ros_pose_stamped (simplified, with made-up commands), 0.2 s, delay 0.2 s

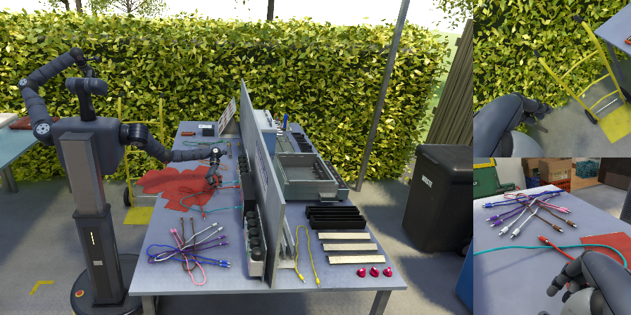R 150 -651 77, -44 -43 -79, -70 72 0, 10, tips 15 29 124, 15 65 125, 6 43 74, -10 40 66, -21 39 59. L 530 143 589, 0 0 -100, -100 0 0, 96, tips 15 12 123, 21 -106 124, 4 -106 125, -13 -107 122, -28 -104 102. Base. Camera -1448 -628 1081, 89 -7 -45, -6 -100 4
right_pose: {position: {x: 0.1498, y: -0.6506, z: 0.0774}, orientation: {x: 0.356, y: -0.876, z: 0.124, w: 0.301}}
right_gripper: {position: 0.0098}
right_thumb: {thumb_x: 0.0148, thumb_y: 0.0293, thumb_z: 0.1240}
right_index: {index_x: 0.0153, index_y: 0.0650, index_z: 0.1250}
right_middle: {middle_x: 0.0062, middle_y: 0.0432, middle_z: 0.0737}
right_ring: {ring_x: -0.0097, ring_y: 0.0405, ring_z: 0.0659}
right_little: {little_x: -0.0213, little_y: 0.0389, little_z: 0.0593}
left_pose: {position: {x: 0.5300, y: 0.1425, z: 0.5892}, orientation: {x: 0.707, y: -0.707, z: 0.000, w: 0.001}}
left_gripper: {position: 0.0960}
left_thumb: {thumb_x: 0.0151, thumb_y: 0.0120, thumb_z: 0.1231}
left_index: {index_x: 0.0211, index_y: -0.1056, index_z: 0.1242}
left_middle: {middle_x: 0.0040, middle_y: -0.1062, middle_z: 0.1253}
left_ring: {ring_x: -0.0125, ring_y: -0.1069, ring_z: 0.1215}
left_little: {little_x: -0.0281, little_y: -0.1044, little_z: 0.1022}
base: {forward: 0.0000, left: 0.0000, turn_left: 0.000}

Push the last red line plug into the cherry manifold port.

right_pose: {position: {x: 0.0647, y: -0.6154, z: 0.0626}, orientation: {x: 0.235, y: -0.916, z: 0.085, w: 0.314}}
right_thumb: {thumb_x: 0.0146, thumb_y: 0.0297, thumb_z: 0.1238}
right_index: {index_x: 0.0151, index_y: 0.0647, index_z: 0.1249}
right_middle: {middle_x: 0.0060, middle_y: 0.0435, middle_z: 0.0733}
right_ring: {ring_x: -0.0097, ring_y: 0.0405, ring_z: 0.0660}
right_little: {little_x: -0.0213, little_y: 0.0390, little_z: 0.0592}
left_pose: {position: {x: 0.5296, y: 0.1426, z: 0.5892}, orientation: {x: 0.707, y: -0.707, z: 0.000, w: 0.000}}
